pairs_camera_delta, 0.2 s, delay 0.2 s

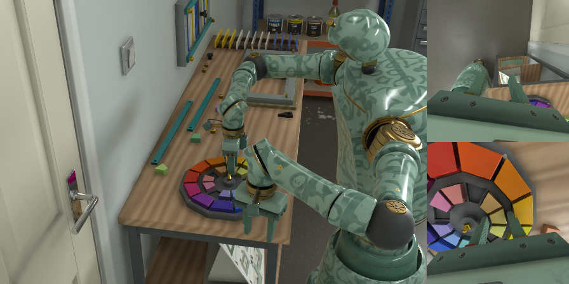R 61 79 1641, 1 85 53, 19 -52 83, 41. L 107 213 1221, 1 85 53, -87 -26 42, 48. Base. Camera 973, -1 -85 -53

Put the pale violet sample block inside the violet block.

R: position x=-5 y=-49 z=+34 rotation rx=+0.0 ry=-1.2 rz=-0.3 | L: position x=+0 y=+0 z=+0 | base forward=+0 left=+0 turn_left=+0.0
